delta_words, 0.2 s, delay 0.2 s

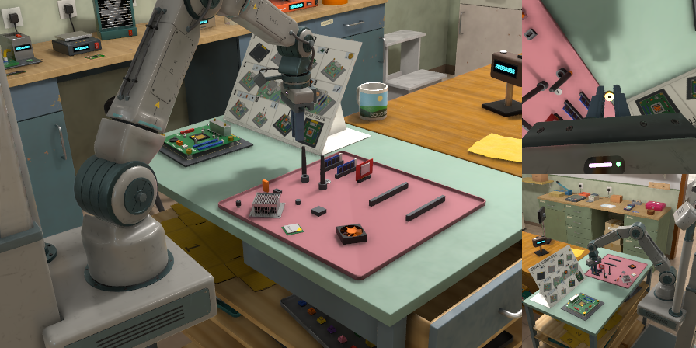R 59 542 1426, 0 100 -1, -26 0 97, 13. Base. Camera 626, -2 41 91, 100 6 0

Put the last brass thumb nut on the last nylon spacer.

R left 83 up 2 away 87 ccw 20 close 13 B500500500
